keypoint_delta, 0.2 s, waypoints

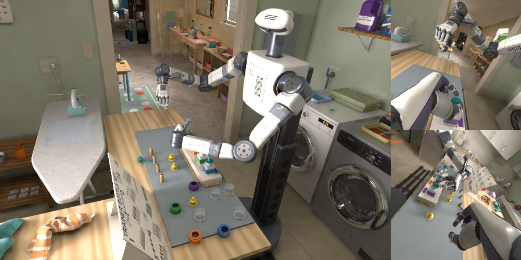R -153 661 1396, 0 100 -3, 13 -3 -99, 6, tips 15 31 123, 16 61 124, 7 44 73, -10 40 65, -22 39 59. L -1 727 1228, 61 51 60, 65 12 -75, 9, tips 15 -29 124, 15 -63 125, 6 -45 63, -10 -42 57, -22 -42 51. Base. Camera 866, 2 50 86, 100 -4 0

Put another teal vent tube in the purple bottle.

R479522456498501500497499491t500497501i500504501m500500501r500501501l501500501 L498474466505500496495499507t500504500i499493500m500501507r500502506l500502506 B500499500
